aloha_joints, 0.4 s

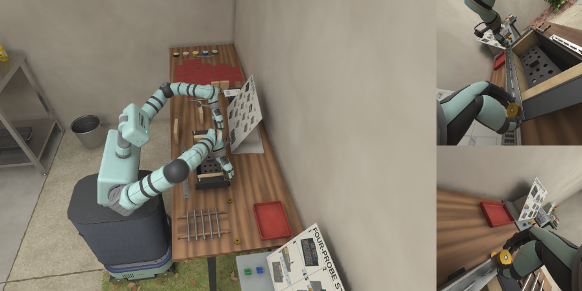R joints 146 40 -114 87 144 -117 167, 576 -109 994, 1 0 -100, 39 -92 0, 25, tips 10 20 104, 20 58 105, 6 57 105. L joints 104 81 -67 92 146 -82 -9, 574 231 993, 0 0 -100, -39 92 0, 25, tips 13 -22 104, 19 -61 105, 5 -59 105. Torso joints 124. Base. Camera 432 -904 2026, 9 69 -72, 99 -13 0
[1.811, 1.418, -1.178, 1.599, 2.551, -1.424, -0.162, 0.31, 0.013, -0.022, 0.104, 0.019, -0.061, 0.105, 0.005, -0.059, 0.105, 2.540, 0.706, -1.989, 1.511, 2.506, -2.043, 2.923, 0.31, 0.010, 0.020, 0.104, 0.020, 0.058, 0.105, 0.006, 0.057, 0.105, 0.124, 0.000, 0.000, 0.000]

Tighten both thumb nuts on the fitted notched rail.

[1.814, 1.412, -1.179, 1.598, 2.547, -1.422, -0.155, 0.33, 0.013, -0.020, 0.104, 0.020, -0.060, 0.105, 0.005, -0.060, 0.105, 2.537, 0.710, -1.989, 1.515, 2.501, -2.040, 2.920, 0.37, 0.013, 0.018, 0.104, 0.021, 0.059, 0.105, 0.006, 0.060, 0.105, 0.124, 0.000, 0.000, 0.000]
